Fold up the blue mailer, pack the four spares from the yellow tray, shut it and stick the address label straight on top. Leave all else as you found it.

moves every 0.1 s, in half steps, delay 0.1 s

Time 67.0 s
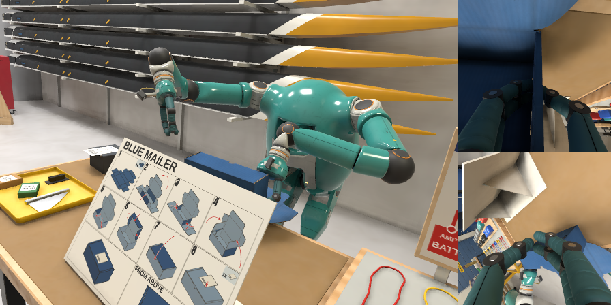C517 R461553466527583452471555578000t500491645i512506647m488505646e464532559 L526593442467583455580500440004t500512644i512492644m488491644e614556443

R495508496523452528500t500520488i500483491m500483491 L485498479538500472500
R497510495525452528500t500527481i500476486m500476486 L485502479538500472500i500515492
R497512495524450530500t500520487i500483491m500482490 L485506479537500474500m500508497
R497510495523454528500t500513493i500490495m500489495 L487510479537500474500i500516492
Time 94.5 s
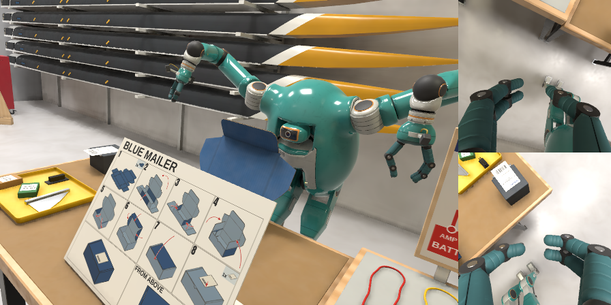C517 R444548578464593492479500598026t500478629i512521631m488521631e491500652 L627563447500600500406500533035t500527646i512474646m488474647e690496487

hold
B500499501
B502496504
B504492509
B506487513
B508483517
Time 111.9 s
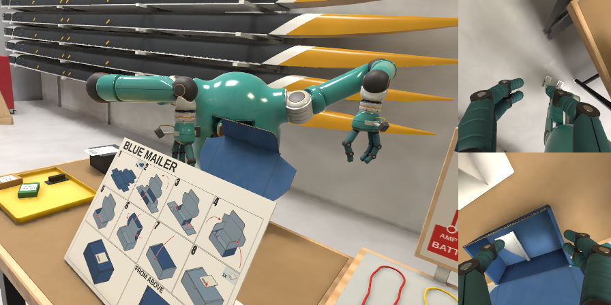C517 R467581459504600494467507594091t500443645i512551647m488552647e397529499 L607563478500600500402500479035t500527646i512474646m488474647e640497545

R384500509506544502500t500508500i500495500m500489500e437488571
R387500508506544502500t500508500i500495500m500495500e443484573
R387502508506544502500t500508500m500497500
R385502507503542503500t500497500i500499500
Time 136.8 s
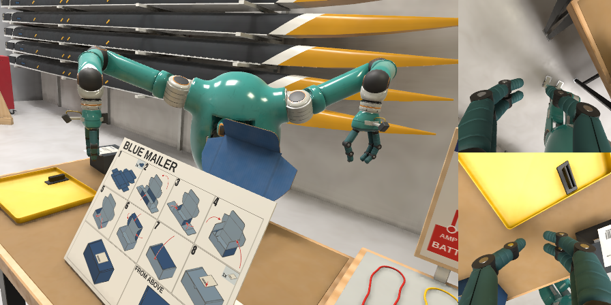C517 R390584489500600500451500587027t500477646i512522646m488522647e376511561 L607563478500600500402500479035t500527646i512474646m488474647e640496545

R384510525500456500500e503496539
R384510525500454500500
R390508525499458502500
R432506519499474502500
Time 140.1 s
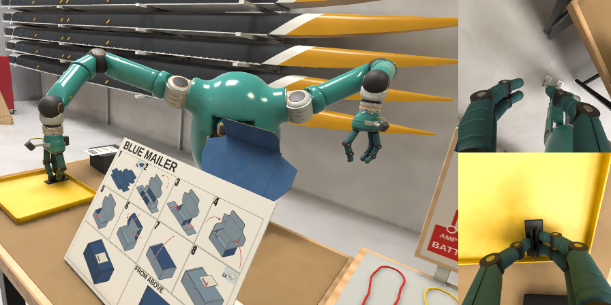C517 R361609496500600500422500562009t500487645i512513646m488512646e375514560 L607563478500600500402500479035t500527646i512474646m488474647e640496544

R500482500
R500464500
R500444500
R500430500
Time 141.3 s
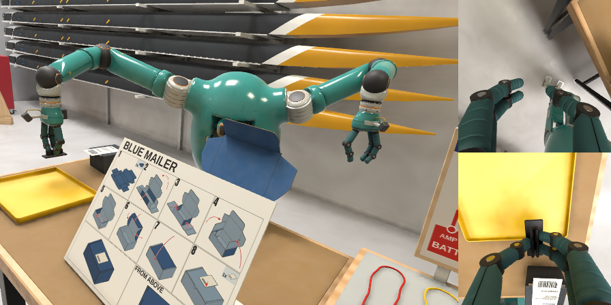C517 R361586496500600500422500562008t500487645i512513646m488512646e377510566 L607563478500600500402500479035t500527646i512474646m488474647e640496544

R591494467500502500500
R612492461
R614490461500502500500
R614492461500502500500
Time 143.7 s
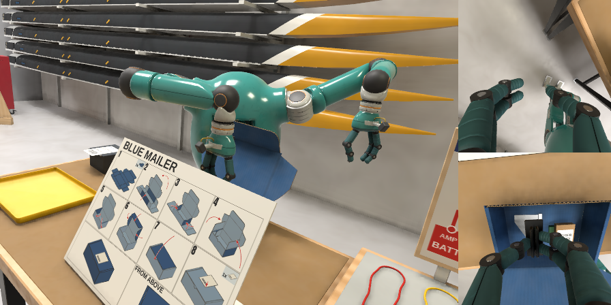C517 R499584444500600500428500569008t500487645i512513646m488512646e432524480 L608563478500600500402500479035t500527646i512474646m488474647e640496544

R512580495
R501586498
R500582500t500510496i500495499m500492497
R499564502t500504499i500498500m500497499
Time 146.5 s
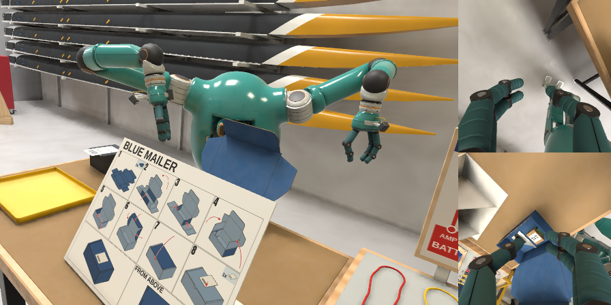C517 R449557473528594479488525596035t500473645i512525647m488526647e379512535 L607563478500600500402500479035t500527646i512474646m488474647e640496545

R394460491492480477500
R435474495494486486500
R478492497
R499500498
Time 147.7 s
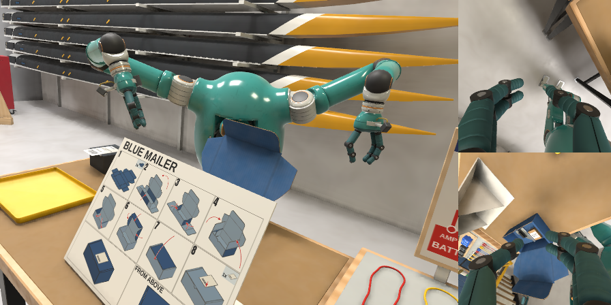C517 R436551477539589476486531594035t500473645i512525647m488526647e381511557 L609563475500600500401500484035t500527646i512474646m488474647e645496540

B491524473
B490527470
B489530467
B489532464
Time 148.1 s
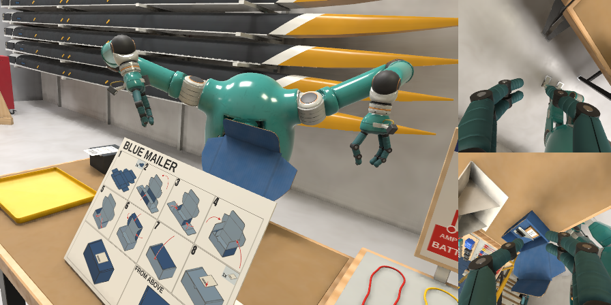C517 R439551486537589474493531595035t500473645i512525647m488526647e389511567 L612563470500600500400500491035t500527646i512474646m488474647e652496533

B488534461
B487537459
B487538458
B487538457
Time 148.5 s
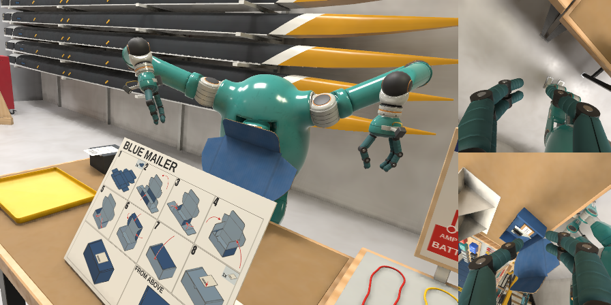C517 R446551498534589469505531595035t500473645i512525647m488526647e406511585 L615563462500600500400500503035t500527646i512474646m488474647e662496520

B487539457
B486539457
B486538457
B487537458
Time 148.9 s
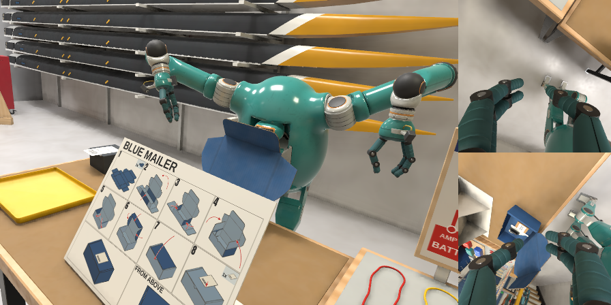C517 R455551510529589465517531594035t500473645i512525647m488526647e426511602 L618563452500600500401500516035t500527646i512474646m488474647e672496504

B488536460
B488535461
B488533463
B489530466
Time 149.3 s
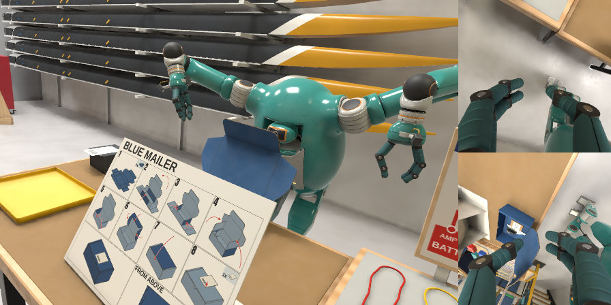C517 R464551521525589462529531591035t500473645i512525647m488526647e448511615 L619563443500600500404500528035t500527646i512474646m488474647e679496488

B490527470
B491525473
B492521476
B494518480
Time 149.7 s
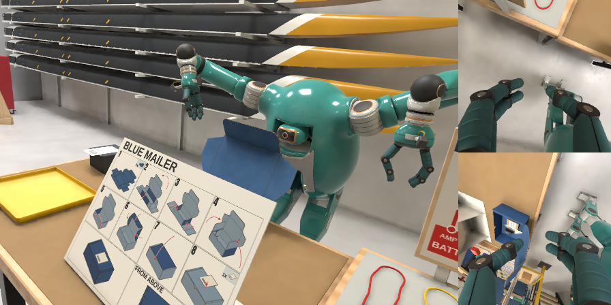C517 R473551528521589460537531587035t500473645i512525647m488526647e468511625 L620563436500600500407500537035t500527646i512474646m488474647e685496473

B495514485
B496510489
B498506493
hold
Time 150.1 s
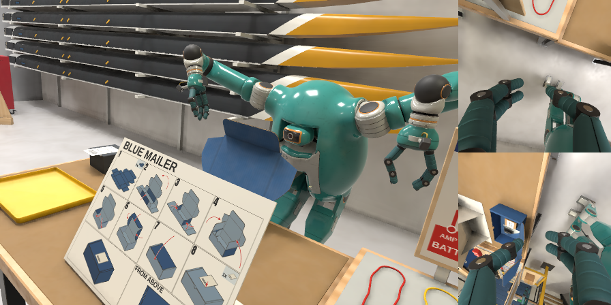C517 R477551531519589459540531586035t500473645i512525647m488526647e474511627 L620563433500600500409500541035t500527646i512474646m488474647e686496468

hold
hold
hold
hold
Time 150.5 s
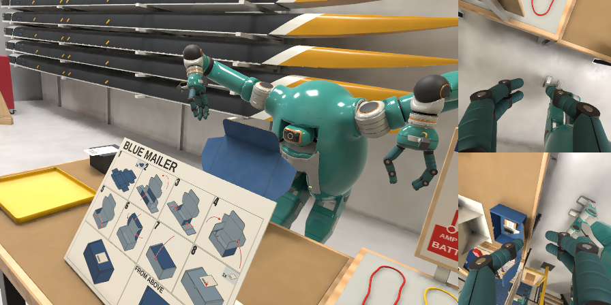C517 R476551531519589459540531586035t500473645i512525647m488526647e475511628 L620563433500600500409500541035t500527646i512474646m488474647e686496468

hold
hold
R503502497498502499500 L491500502501496502500
R524512476487514494500 L453496511511478514500
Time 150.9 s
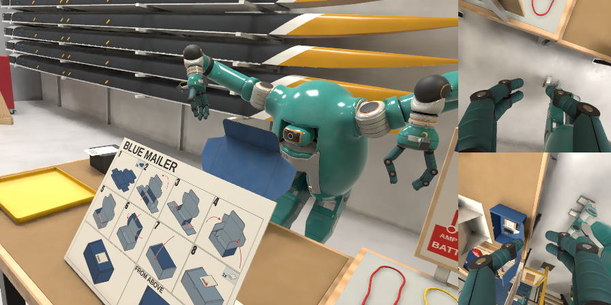C517 R477551531519589458541531586035t500473645i512525647m488526647e475511628 L619563433499600500408499540035t500527646i512474646m488474647e686496467

R544524453474526488500 L413492520522458523500
R553530441467530484500 L392492524527448529500
R551528442469528484500 L388490525528444531500
R533516466480518490500 L390490525528444531500
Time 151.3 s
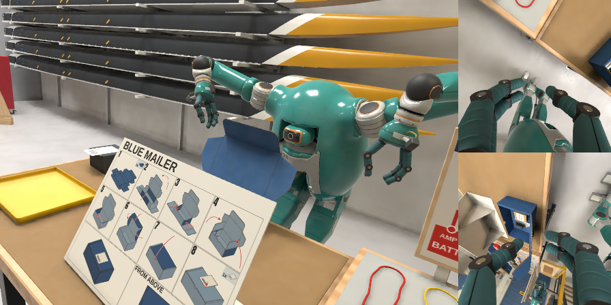C517 R486556519516576438560543568035t500473645i512525647m488526647e476512629 L597561439477596515403476503035t500527646i512474646m488474647e681501457

R514506489 L390490525526446531500
L389492527526446533500
L389492527528446533500
L389492527528446531500
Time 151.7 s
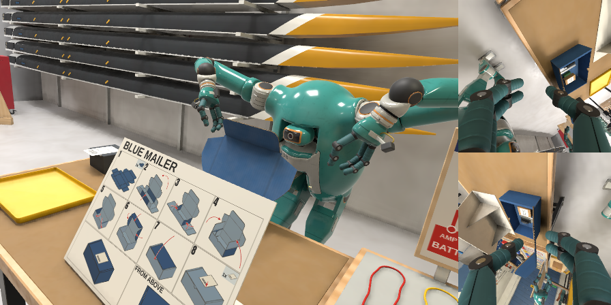C517 R488557517516574435562544565035t500473645i512525647m488526647e476512630 L573558445449584519418460459035t500527646i512474646m488474647e676507449

L396492527524448530500
L434494518515468521500
L477496508506488508500
hold
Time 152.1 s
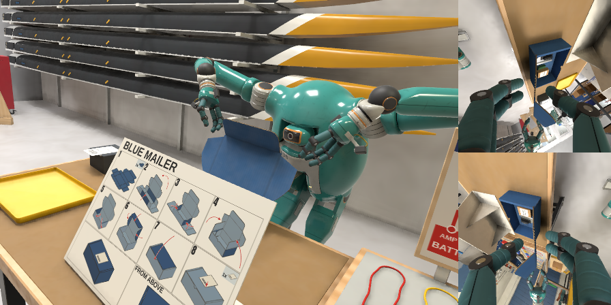C517 R488557517516574435562544565035t500473645i512525647m488526647e476512630 L558557449434574515437457436035t500527646i512474646m488474647e672512444

hold
hold
hold
R508530475498500499500 L473532506498500501500
R513558452 L448560512e450558450
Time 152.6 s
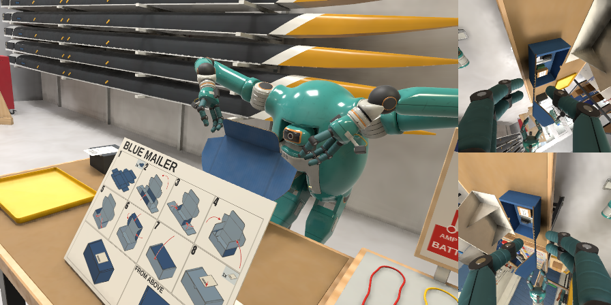C517 R488557517516574435562544565035t500473645i512525647m488526647e476512630 L558557449434574514437457435035t500527646i512474646m488474647e672512443

R515564444 L443564510
R511548455t500504500i500496500m500496500 L454548507t500495500i500504500m500504500
R509526478t500505500i500495500m500495500 L475528507t500494500m500505500
Rt500505500i500495500m500495500 Lt500494500i500505500m500505500
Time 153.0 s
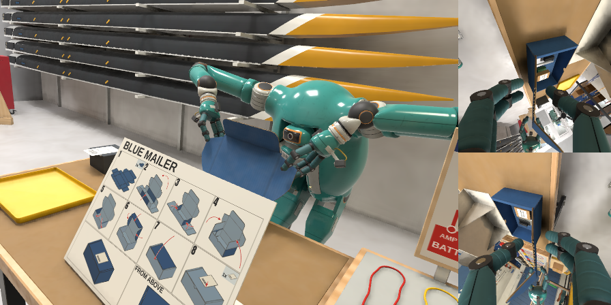C517 R490569507516574434562544565034t500474645i512525647m488525647e469519618 L547569451434574514437456436034t500526646i512475646m488475647e661524434

R500500500t500505500i500495500m500495500 Lt500494500i500505500m500505500
Rt500505500i500495500m500495500 Lt500494500i500505500m500505500
Rt500505500i500495500m500495500 Lt500494500i500505500m500505500
Rt500505500i500495500m500495500 Lt500494500i500505500m500505500
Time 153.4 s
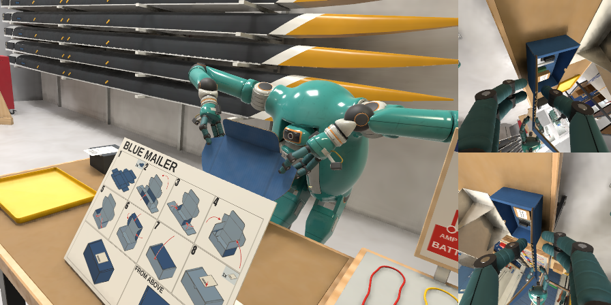C517 R491570506516573434562544564019t500481645i512518647m488518647e468520617 L547570452434573514438456436018t500517646i512482646m488482647e660526433

Rt500505500i500495500m500495500 Lt500494500i500505500m500505500
Rt500505500i500495500m500495500 Lt500494500i500505500m500505500
Rt500505500i500495500m500495500 Lt500494500i500505500m500505500
Rt500505500i500495500m500495500 Lt500494500i500505500m500505500
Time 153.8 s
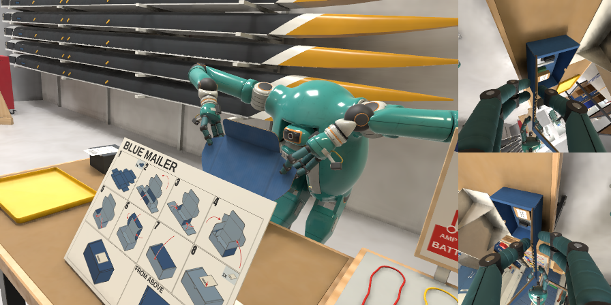C517 R491570506516573434562544564009t500486645i512513647m488513647e468520617 L547570452434573514438456436007t500511646i512487646m488487647e660526433

Rt500505500i500494500m500494500 Lt500498500i500505500m500505500
Rt500505500i500494500m500494500 Lt500500499i500505500m500505500
Rt500501499i500499499m500499499 Lt500494497i500503498m500504498
Rt500508496i500494497m500494497 Lt500485493i500508496m500508496
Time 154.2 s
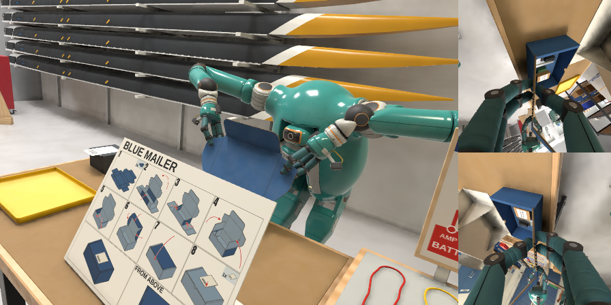C517 R491570506516573434562544564000t500491646i512508648m488508647e468520617 L547570452434573514438456436001t500509646i512491647m488491647e660526433

Rt500516491i500488494m500489494 Lt500478488i500513493m500513493
Rt500521488i500484492m500485492 Lt500478488i500515493m500515493
Rt500519489 Lm500515492
Ri500484492m500485493
Rt500519490
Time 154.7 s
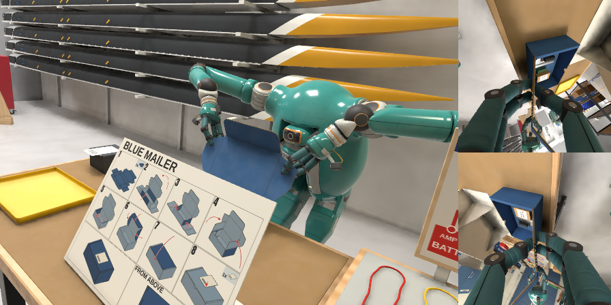C517 R491570506516573434562544564000t500493645i512507646m488507646e468520617 L546570452434574514438456436000t500506645i512491646m488491646e659526433

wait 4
R498498499501498502500 L500498500498504499500
R493496494506480508500 L493496494494520492500
R491494487512462514500 L486492490488538486500
R489492482516452515500e484504441 L483492488486548483500
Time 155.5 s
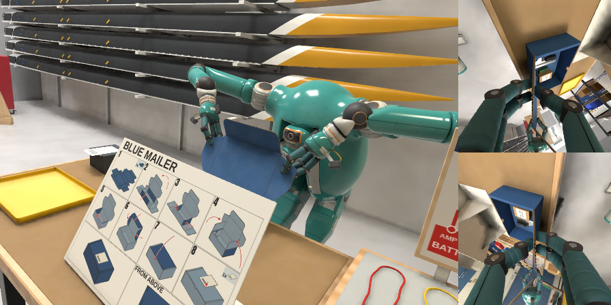C517 R490570505521578440550544575000t500493645i512508646m488507646e466521613 L545569451440578519427456448000t500505645i512491646m488492646e654528431

R491492483518450516500 L482492490487550481500
R495492482518450516500 L483492493487550481500t500481489i500517492m500515493
R498494480516450515500i500482491m500487494 L483492495487550481500
R498492479516450515500 L480490496486550483500i500519491m500514494
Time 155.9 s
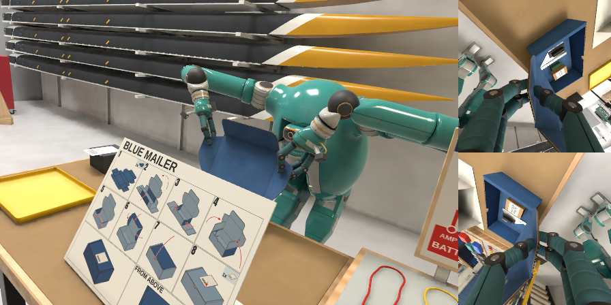C517 R488568501530587461514536592000t500493645i512509647m488506646e463522598 L542568449461587529408464483000t500505645i512489647m488492646e639532427

R498492479516450515500 L478492497486550483500
R500492479516450515500 L477492499486550483500
R502494480516452515500 L479494502486550483500
R504496478516450515500t500518490i500480490 L478494504487550481500
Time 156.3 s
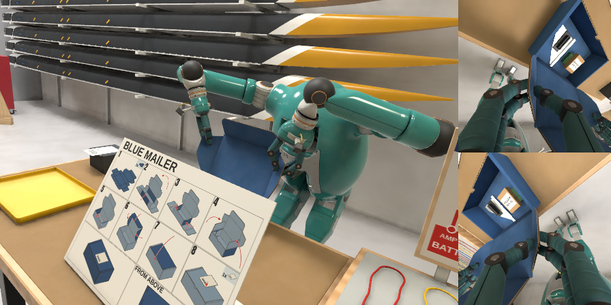C517 R488567498531593482481525595000t500493645i512509647m488506646e462522584 L539566449481593531405475517000t500505645i512489647m488492646e625532426

R506496479516450515500 L478494504487550481500
R508498480516450515500 L477494506487550481500e418478515
R510498480517450513500e526484422 L479496506489550482500e425464519
R510498482519450514500 L481496509489548482500e432456523
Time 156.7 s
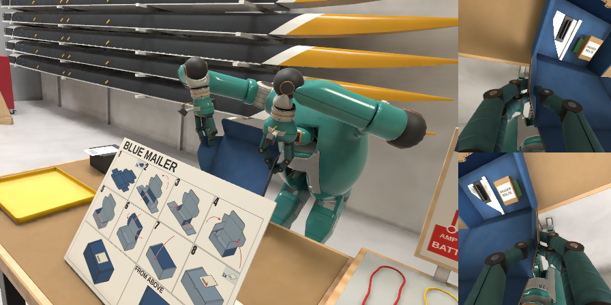C517 R489566494523597507442508581000t500493645i512509647m488506646e467520563 L535566450507597523418493557000t500505645i512489646m488492646e603527429

R512500483518450516500e535476431 L481494509486548483500e435448528
R513502483517450513500e538468436 L480498511487550481500e440448534
R513502485515454513500t500514493i500485493m500491496e541460446 L482498511490546484500t500486493i500515494m500511495e447456532
R504502493508478507500t500505498i500495498m500497499e525466474 L493498504496522493500t500495498i500505498m500504498e475464520
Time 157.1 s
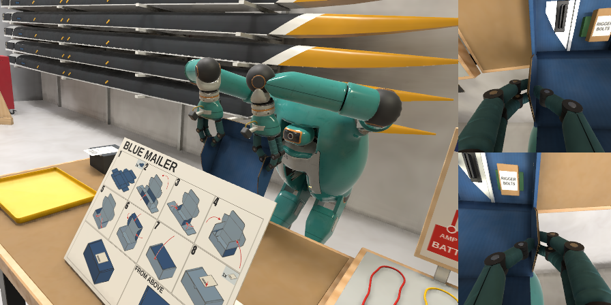C517 R491565491510597524419494558000t500493644i512509647m488506646e473516551 L532565451524597510440507580000t500505645i512489646m488492646e593519435

R496502499501504498500t500499500i500501500m500501500e505476504 L501498496502496501500t500501500i500499500m500499500e507472504
R492500506494522492500t500498500i500502500m500502500e488490526 L505498491507478506500t500502500i500498500m500498500
R489500507490530491500t500497500i500502500m500503500e479500535 L507500492509470511500t500503500i500497500m500497500
R489500507488532490500t500496500i500503500m500504500 L507500490509466511500t500504499i500497499m500496499
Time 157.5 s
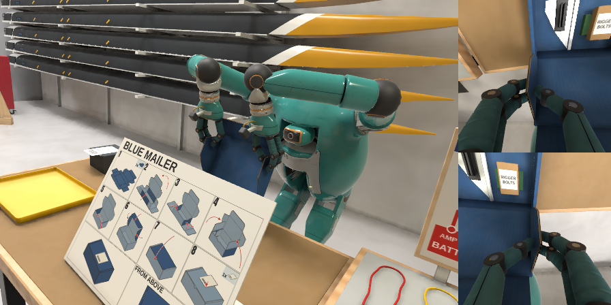C517 R490565491514597522424497564002t500491645i512513647m488508646e474511552 L532565450521597515434503575003t500507645i512485647m488489647e594514435

R489500507490532491500t500487500i500510499m500512500 L509498490509468511500t500514500i500489499m500488499
R489498507492530491500t500480500i500520498m500520500 L509496492510472509500t500522500i500480498m500478499
R487496509491530489500i500521497 L510496488510472509500i500479498m500483500
R474484511488540484500t500489500i500516498 L512486474513460512500i500482498m500491500
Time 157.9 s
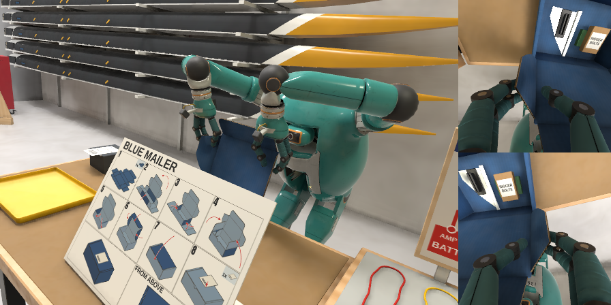C517 R488565492523597512438505578030t500476645i512526646m488522647e471511558 L533565449511596524420494560033t500523645i512471646m488474646e600515432

R457474516485550481500i500503500m500505500 L518476460518450516500i500497500
R449470522476544482500i500496501 L527472452516456524500i500506501
R450474529466528488500 L531476451509470534500t500501500i500509501
R456488535454506501500i500496501 L537488459496494547500
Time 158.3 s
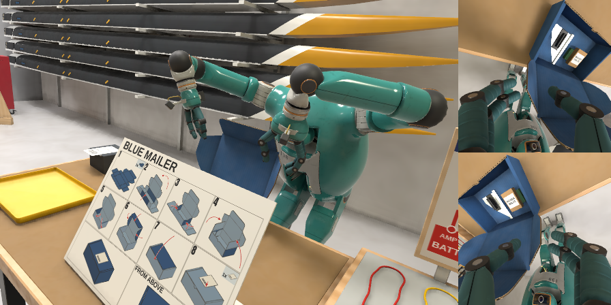C517 R479560496535593488467525591044t500469645i512533646m488529647e466513574 L537560440487593535408476531046t500531645i512465646m488470646e615516429

R466502538442486514500 L541502468485514558500
R476508539435476520500 L540508479477524564500
R485508537432472523500t500495500i500504500m500505500 L537510488472530567500t500505500i500496500m500495500
R501504532429468527500t500488500i500512500m500513500 L530506505469532568500t500512500i500489500m500488500
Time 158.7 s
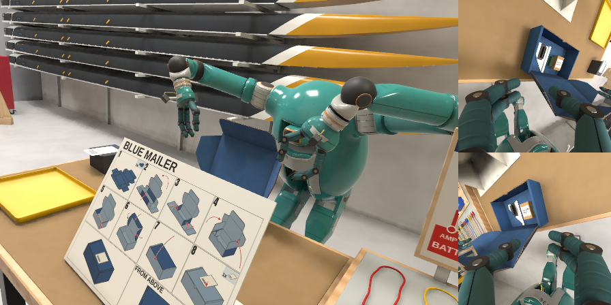C517 R472560504528581448450559564045t500468645i512531647m488530647e466517608 L545560433447580527435441548046t500532645i512469646m488469646e650519431

R518498524431468529500m500512500 L523498521468532565500
R538492513435472528500 L511492539467530561500
R552488507440472526500 L503488553469528560500m500497500
R551488503449476524500 L498486554474526553500
